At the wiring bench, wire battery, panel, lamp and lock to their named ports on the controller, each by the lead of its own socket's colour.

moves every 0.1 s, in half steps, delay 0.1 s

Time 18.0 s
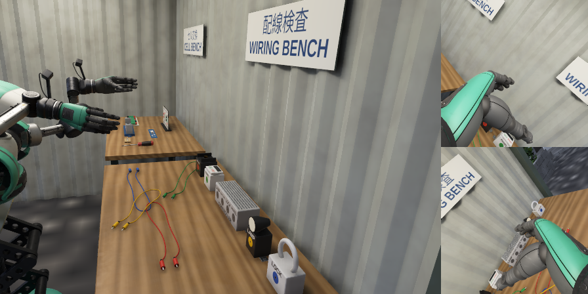C517 R406549498569521569569509428096t515488623i521606624m504606625r487607622l472604602e350563405 L397535588597511477475517405096t515512623i521394624m504394625r487393622l472396602e313594626

hold
Lm500502500
Li498500500m500519499r500511501l500502501
Li496500500m500544485r500542494l502524507
Li495500500m502555462r502564467l506554496
Lm502542456r503552448l507562468
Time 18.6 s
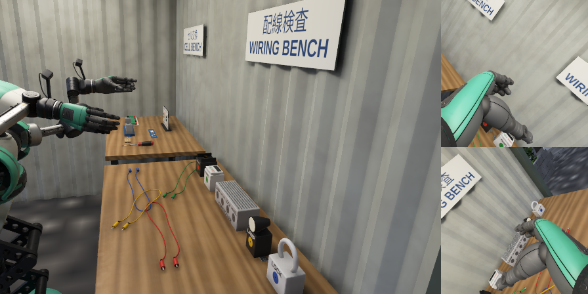C517 R406549498569521569569509428096t515488623i521606624m504606625r487607622l472604602e350563405 L397535588597511477475517405081t515512623i517394624m504438610r488436614l474422609e313594626

Li498500500m502518468l504538454
Ll502512462
Lm500501494l500500484
Li500501500m500501496r500499495l501500494
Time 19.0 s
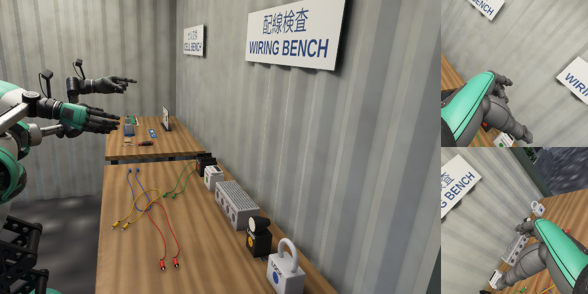C517 R406549498569521569569509428096t515488623i521606624m504606625r487607622l472604602e350563405 L397535588597511477475517405072t515512623i516395624m506456578r490461571l479461563e313594626

L497500493t500494501i500506501
L494500483t500489501i499511501m500500498
L495498480t500488501i499515498
L497498488t500489499i500514492
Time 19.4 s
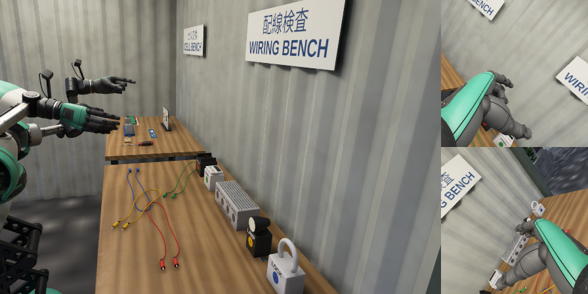C517 R406549499569521569569509428096t515488623i521606624m504606625r487607622l472604602e350563405 L397535586597510477475517405059t515504624i515404625m506457575r490460567l479461559e313594626

Lt500489493i500513485
L500500500t500487485i501511485
Lt500489484i501510491
Lt501491489i502510497
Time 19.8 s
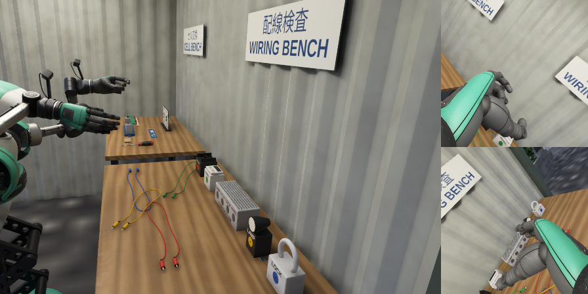C517 R406549498569521569569509428096t515488623i521606624m504606625r487607622l472604602e350563405 L397535585597511477475517405034t516488615i516422609m506456574r490460567l479461559e314594625

L500498500502500499500t501489495i501506499
L500494500507500497500t502490498i501505499
L497486499515500495500t500498499i501505499r500500499
L497476499525498493500t499505500i500501500
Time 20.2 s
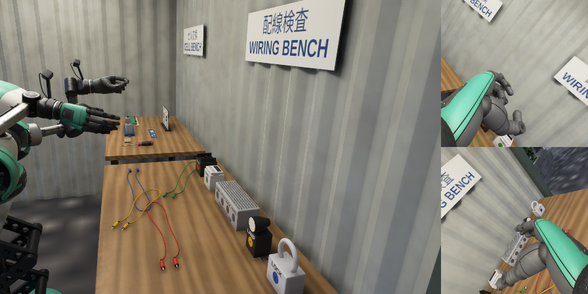C517 R406549498569521569569509428096t515488623i521606624m504606625r487607622l472604602e350563405 L397535585597510477476520405018t517476607i517430607m506457574r490460567l479461559e314594625

L498466496537498489500t500501500i500501501
L497460495548496484500t500498500
L494454492560494483500i500501500
L490450487572490480500t500497499i500503499
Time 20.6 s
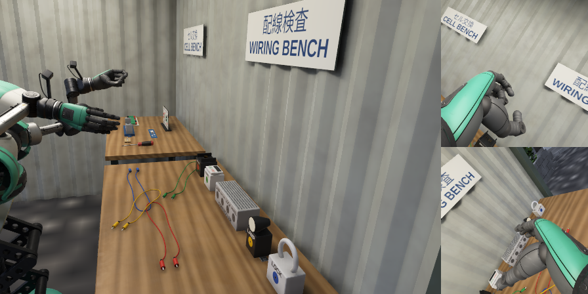C517 R406549498569521569569509428096t515488623i521606624m504606625r487607622l472604602e350563405 L396528585598508482480547414018t517477607i517432608m506457574r490460566l479461559e312592627

L485446483583486479500t501489496i502511495m500500498r500500498l500499498e475492514
L482450475594480478500t501497500i500499500m501500500r499500500l500500501e472494515
L478454468604474476500i499497501m500500501r500500501l500500501e469492514
L475462461614468475500r500500501e463486515
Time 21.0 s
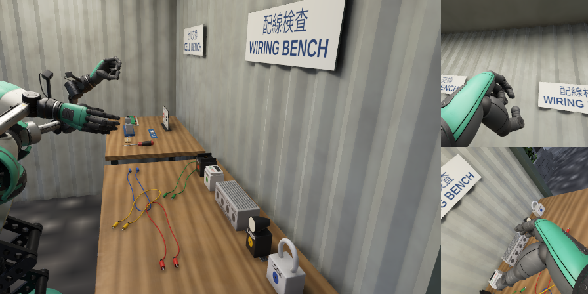C517 R406549498569521569569509428096t515488623i521606624m504606625r487607622l472604602e350563405 L394517581600501496497589454009t517471605i518436606m506457573r490460565l479461559e307590629

L474476455622462474500e459490517
L477494451630456472500
L483512449636450470500
L488532450642446469500
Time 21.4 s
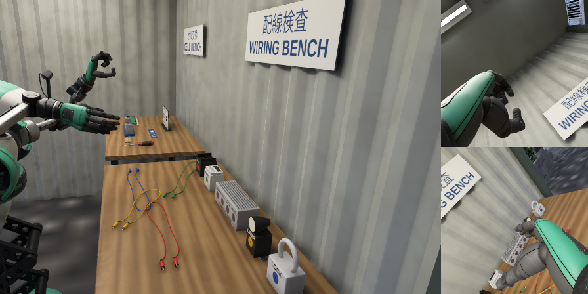C517 R406549498569521569569509428096t515488623i521606624m504606625r487607622l472604602e350563405 L389513573596477515515591540014t518473606i517433608m506457575r490460566l479461560e299587633

L493556457648442466500
L500578467652442466500
L507600481655446467500
L513616500656450469500
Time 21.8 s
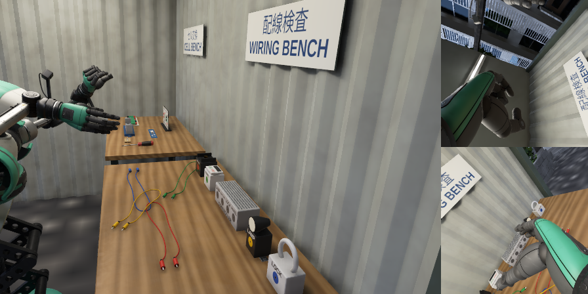C517 R406549498569521569569509428096t515488623i521606624m504606625r487607622l472604602e350563405 L387526564579438503493496600014t518473606i517433608m506457575r490460566l479461560e286584636

L520634524657454473500e448500507
L520644548658460479500e445498506
L511650572655468487500e444496502
L505654597651474498500e448500502
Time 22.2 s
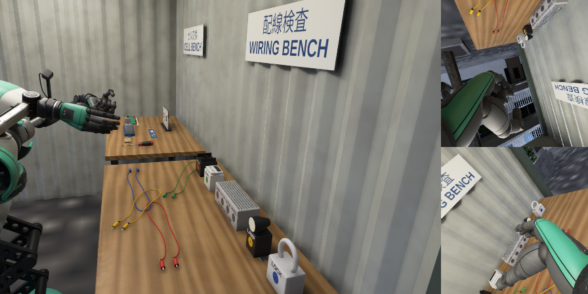C517 R406549498569521569569509428096t515488623i521606624m504606625r487607622l472604602e350563405 L390551569573443462465422551014t518473606i517433608m506457575r490460566l479461560e278585637

L495646617645480507500
L483640634636484518500
L468628645625486528500
L455612649615488534500
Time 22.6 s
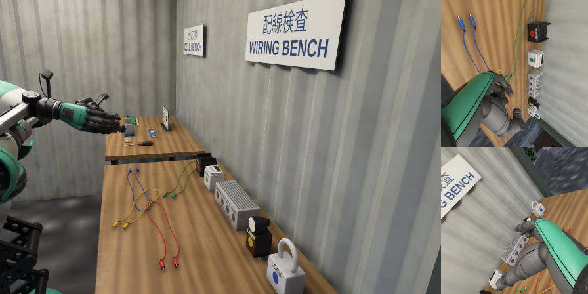C517 R406549498569521569569509428096t515488623i521606624m504606625r487607622l472604602e350563405 L388582592580498440468414460014t518473606i517433608m506457575r490460566l479461560e267586637

L441598647604490542500e463506497
L430582639590492546500e467506496
L425566628576492549500e471506496
L423556613565492549500e476510496
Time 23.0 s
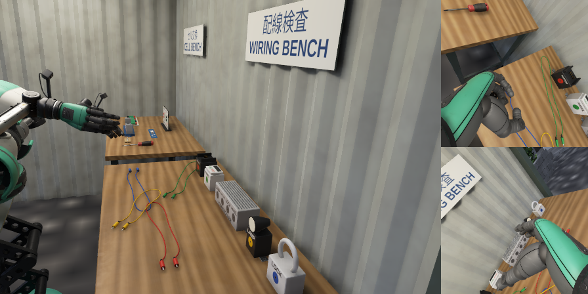C517 R406549498569521569569509428096t515488623i521606624m504606625r487607622l472604602e350563405 L376603622575556463490455411014t518473606i517433608m506457575r490460566l479461560e259588636

R500498500 L424540597554492545500e479508497
L428530582544492541500
L436522565534492535500
L448516549525492530500
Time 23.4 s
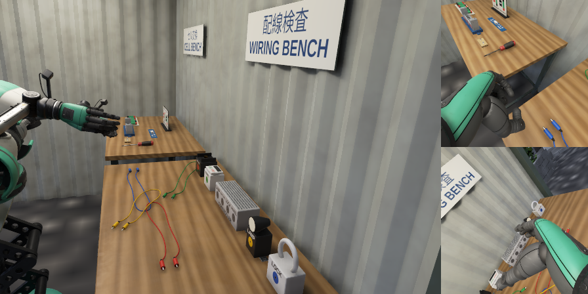C517 R406549498569521569569509428096t515488623i521606624m504606625r487607622l472604602e350563405 L360612642554583492504488401014t518473606i517433608m506457575r490460566l479461560e254590635

L462510533517494523500
L476504520511496515500
L489502510
L496500502
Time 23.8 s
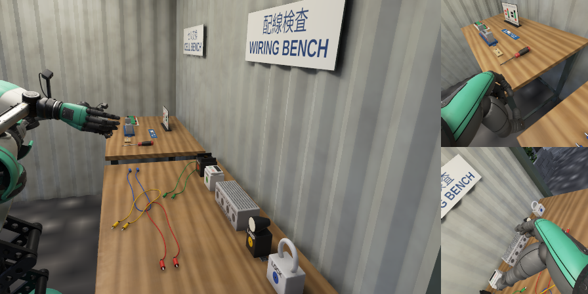C517 R406549498569521569569509428096t515488623i521606624m504606625r487607622l472604602e350563405 L353615649542591503508500400014t518473606i517433608m506457575r490460566l479461560e252591634

hold
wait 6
B504496499
B509489498
B516479496
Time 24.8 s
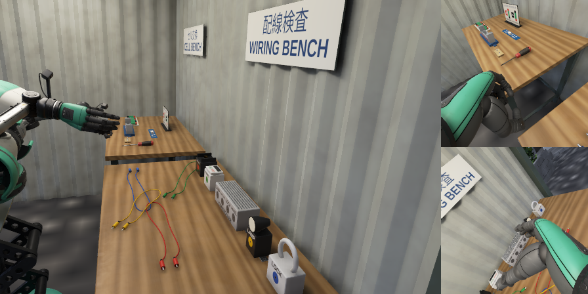C517 R406549498569521569569509428096t515488623i521606624m504606625r487607622l472604602e351563405 L353615649543590503508500400014t518473606i517433608m506457575r490460566l479461560e252591634

B522471494
B529464493
B534459492
B538454491
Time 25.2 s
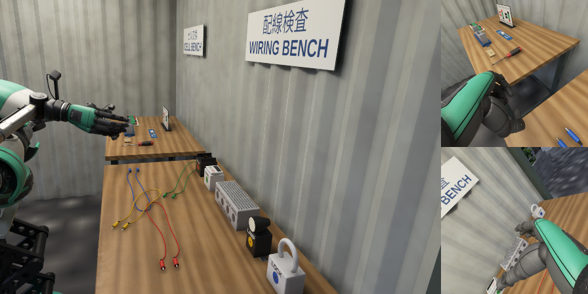C517 R418549490570521568568509427096t515488623i521606624m504606625r487607622l472604602e361563397 L366614642543590503506500400014t518473606i517433608m506457575r490460566l479461560e266591628

L502500499 B540449489
B543446489
B545444488
B545443489
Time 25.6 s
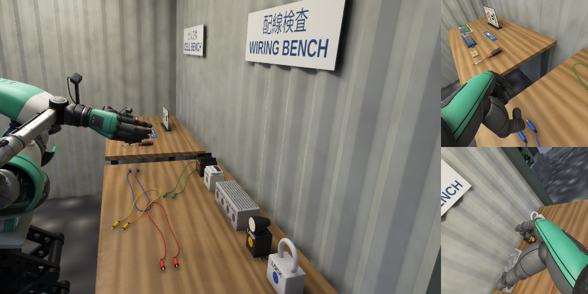C517 R440549475572522566566509425096t515488623i521606624m504606625r487607622l472604602e380563384 L393615628543590502504500400014t518473606i517433608m506457575r490460566l479461560e292591617

B544444489
B543446489
B541449489
B537453490
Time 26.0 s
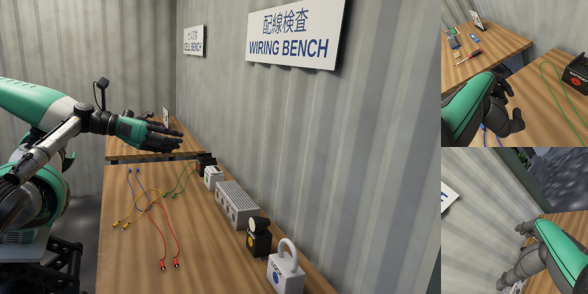C517 R465549457574522563563509423096t515488623i521606624m504606625r487607622l472604602e402563368 L422615611542591500500500400014t518473606i517433608m506457575r490460566l479461560e321591604

B533459492
B528466493
B522473495
B515481496
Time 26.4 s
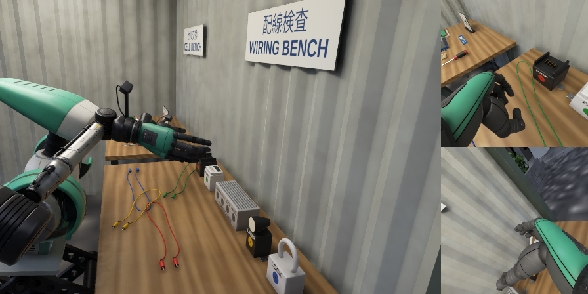C517 R484549442576522562561509422096t515488623i521606624m504606625r487607622l472604602e418563355 L445614597542591500498500400014t518473606i517433608m506457575r490460566l479461560e342591593

B509489498
hold
hold
hold
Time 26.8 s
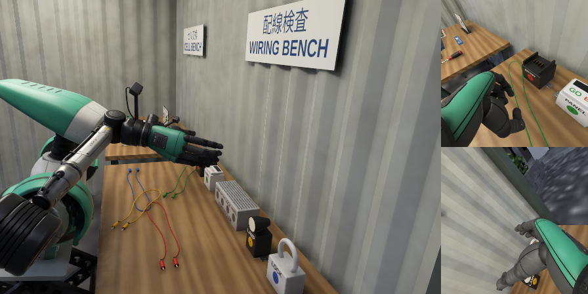C517 R489549438576521561561509421096t515488623i521606624m504606625r487607622l472604602e423563351 L451614593542591499497500400014t518473606i517433608m506457575r490460566l479461560e349591589

hold
hold
L501500479495504504500
L498500459490510507500
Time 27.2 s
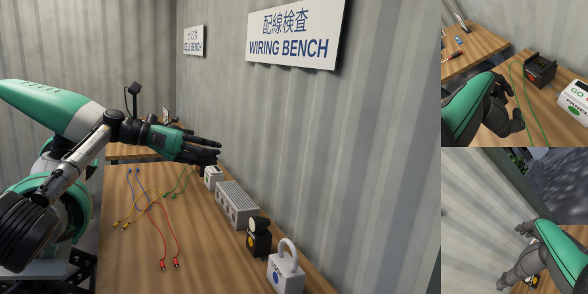C517 R488549438576521561561509421096t515488623i521606624m504606625r487607622l472604602e423563351 L451615594543590499497500400014t518473606i517433608m506457575r490460566l479461560e349591589

L496502434483516510500
L494506417480520514500
L492508402478524519500
L492510393478528519500
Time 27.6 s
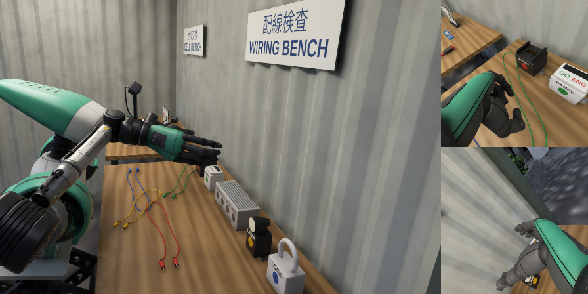C517 R488549438576521561561509421096t515488623i521606624m504606625r487607622l472604602e423563351 L450615582536592486488490401014t518473606i517433608m506457575r490460566l479461560e351590590

L490512390479530521500
L490514390479530521500
L492514389481530520500
L495514390484530518500e554482501
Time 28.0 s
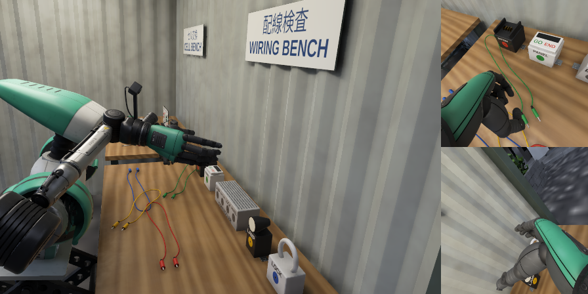C517 R488549438576521561561509421096t515488623i521606624m504606625r487607622l472604602e423563351 L447618559519593468472474408014t518473606i517433608m506457575r490460566l479461560e358588590

L499516388487530515500e561476498
L500516387491530513500
L502518386492528511500
L504516386493528508500
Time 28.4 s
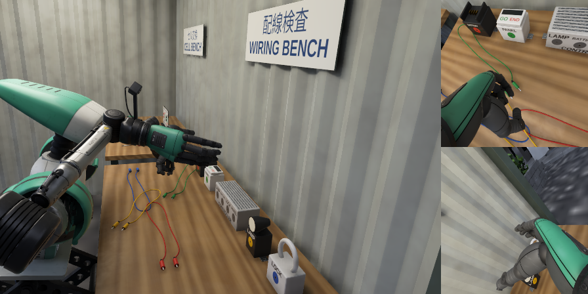C517 R488549438576522561561509421096t515488623i521606624m504606625r487607622l472604602e423563351 L446621537501591458458462417014t518473606i517433608m506457575r490460566l479461560e370584590

L506516385495528504500
L508516386498528501500e594480465
L510518385501526497500e594480460
L513518386501524493500e593482452
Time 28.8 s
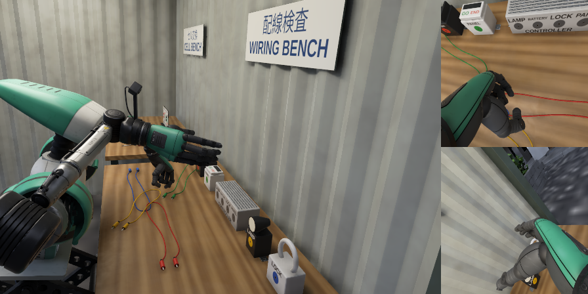C517 R488549438576521561561509421096t515488623i521606624m504606625r487607622l472604602e423563351 L446624514489589457445458428014t518473606i517433608m506457575r490460566l479461560e388581585

L513518386502524490500e593486443
L514518388502524486500e589486434
L514522388502524481500e582488431
L516520389502522477500
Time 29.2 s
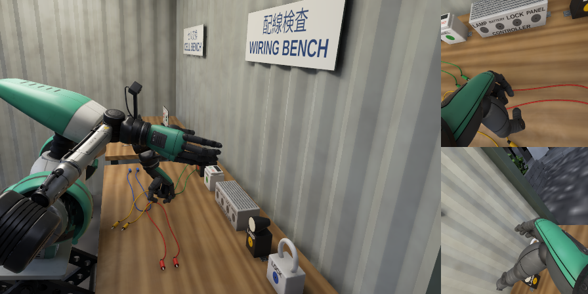C517 R488549438576522561561509421096t515488623i521606624m504606625r487607622l472604602e423563351 L449629488488591461429465439014t518473606i517433608m506457575r490460566l479461560e411577570

L518520388502522475500
L518524388501522473500
L519526390499522470500
L521528393498522468500
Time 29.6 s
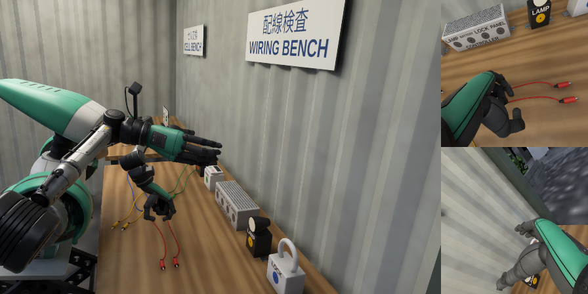C517 R488549438576521561561509421096t515488623i521606624m504606625r487607622l472604602e423563351 L452633469496593464417476449014t518473606i517433608m506457575r490460566l479461560e422576558

L520532405496522469500
L518532421495518471500
L514530445496514478500
L510526464497510484500
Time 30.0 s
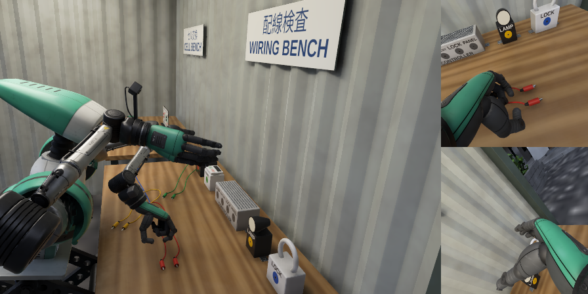C517 R489549438576522561561509421096t515488623i521606624m504606625r487607622l472604602e423563351 L456639449509592462407494463014t518473606i517433608m506457575r490460566l479461560e430578542

L506516484498506490500
hold
hold
hold
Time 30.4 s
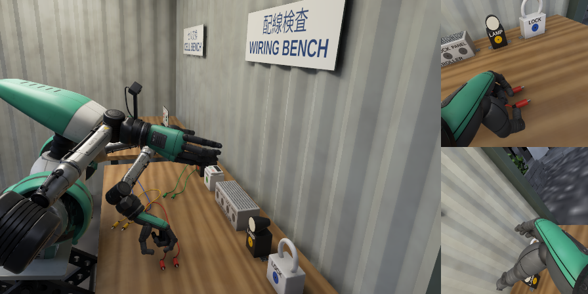C517 R489549438576522561561509421096t515488623i521606624m504606625r487607622l472604602e423563351 L458643444514591460405500468014t518473606i517433608m506457575r490460566l479461560e432579538

hold
hold
L499500503
hold
hold
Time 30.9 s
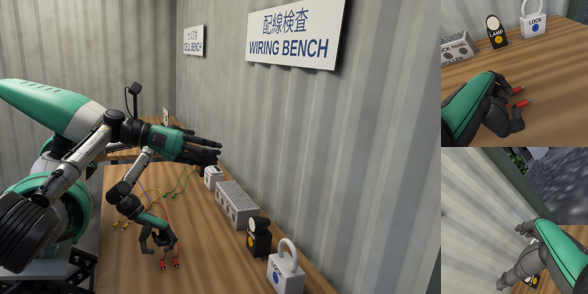C517 R489549438576521561561509421096t515488623i521606624m504606625r487607622l472604602e423563351 L458643445514591460405500467014t518473606i517433608m506457575r490460566l479461560e432579538

hold
L501506497
L503516492
L504528489500498500500
L505534487
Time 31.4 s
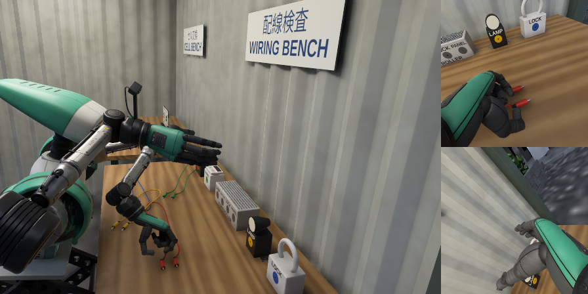C517 R488549438576521561561509421096t515488623i521606624m504606625r487607622l472604602e423563351 L458644444514591460405500467014t518473606i517433608m506457575r490460566l479461560e432580537

L504536489500498500500
L501534493
L501526497500498500500
L500518500
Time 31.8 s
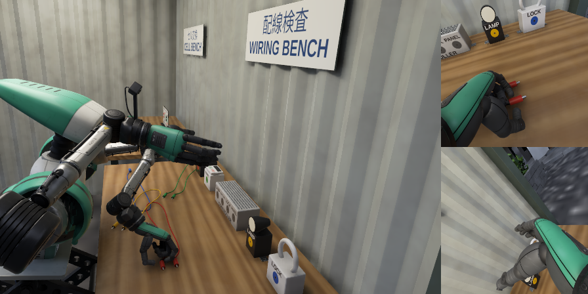C517 R489549438576521561561509421096t515488623i521606624m504606625r487607622l472604602e423563351 L459651442514591460406500466014t518473606i517433608m506457575r490460566l479461560e434584534

hold
hold
Lt499501501
Lt498501501
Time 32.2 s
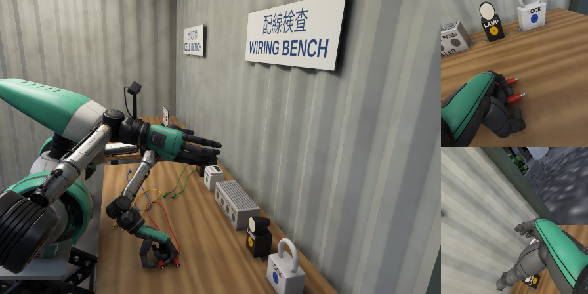C517 R488549438576521561561509421096t515488623i521606624m504606625r487607622l472604602e423563351 L459652442515591460406500466013t518473606i517433607m506457574r490460566l479461560e434584533

hold
Lt499498501i500502501
L503506501t499496501i500504501
L505504502
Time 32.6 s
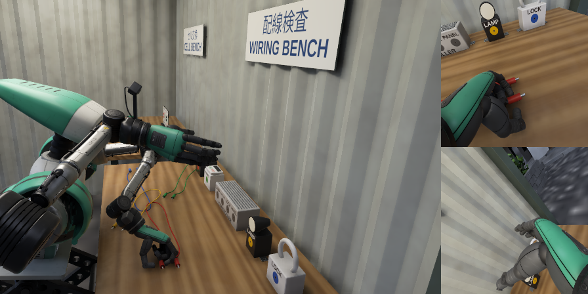C517 R488549438576521561561509421096t515488623i521606624m504606625r487607622l472604602e423563351 L459652442515591460406500466013t518473606i517433607m506457574r490460566l479461560e434585533

L508504503t499496500i500505500
Lt499497500i501505500
Li500505500
L503504501t499498500i500505500
